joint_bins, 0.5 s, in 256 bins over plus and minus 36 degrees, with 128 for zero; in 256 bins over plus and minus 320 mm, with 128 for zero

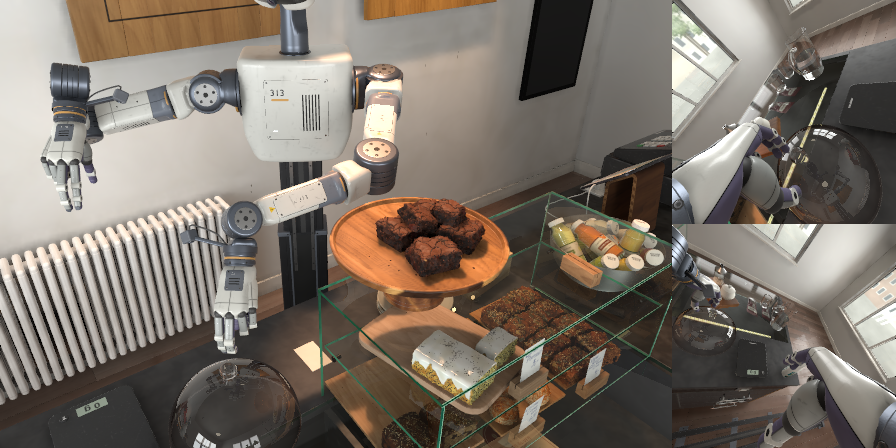R joints 7 76 23 119 76 -90 23, 443 -431 424, 0 -1 -100, 100 0 0, 96, tips 15 -12 123, 24 105 124, 6 106 125, -10 40 66, -21 39 59. L joints 77 -6 -88 56 44 -67 65, 660 -128 211, 1 0 -100, -99 11 -1, 49, tips 15 -15 124, 23 -79 125, 6 -79 125, -10 -40 66, -22 -39 60. Torso joints 928. Base. Camera 1466 34 929, -86 4 -51, 6 100 -1

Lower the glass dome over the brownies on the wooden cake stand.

128 127 132 135 128 123 133 255 128 128 128 128 128 128 128 128 128 128 128 128 128 128 128 129 136 128 142 126 124 134 131 128 128 128 128 128 128 128 128 128 128 128 128 128 128 128 128 139 111 140
